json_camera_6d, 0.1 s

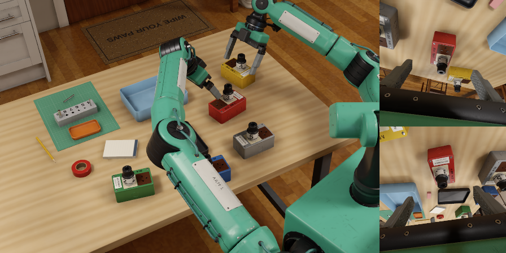R 164 -207 1797, -33 87 36, 63 49 -60, 110. L 48 -126 1734, 43 41 80, -63 -49 59, 110. Base. Camera 1242, -5 -74 -67
{"right": {"position": [0.164, -0.207, 1.797], "rotation": [0.699, -0.031, 0.714, 0.632, 0.494, -0.597], "gripper": 0.110}, "left": {"position": [0.048, -0.126, 1.734], "rotation": [-0.642, 0.765, -0.049, -0.635, -0.495, 0.593], "gripper": 0.110}, "base": [0.000, 0.000, 0.000]}

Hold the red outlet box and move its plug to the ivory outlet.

{"done": true}
